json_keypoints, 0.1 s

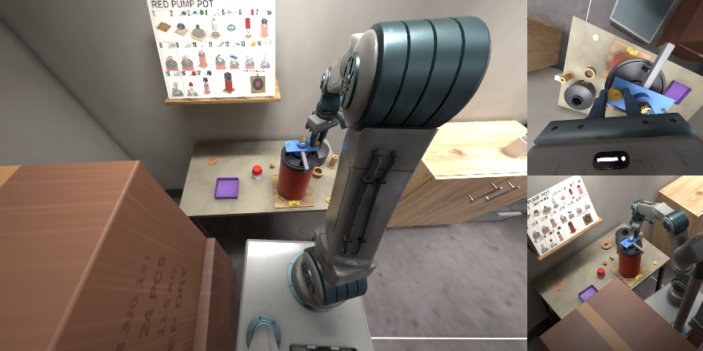R 498 -30 1042, -1 0 -100, -54 84 1, 30. Base. Head 2 54. Camera -3 153 1512, 58 2 -81, 4 -100 0
{"arm": {"points": [499.7, -30.1, 1162.4, 511.7, -50.9, 1042.2, 485.1, -9.0, 1042.6]}, "base": [0.0, 0.0, 0.000], "head": [0.038, 0.948]}

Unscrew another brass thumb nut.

{"arm": {"points": [498.9, -30.4, 1162.9, 504.8, -47.5, 1042.8, 491.7, -12.3, 1043.1]}, "base": [0.1, 0.0, 0.000]}
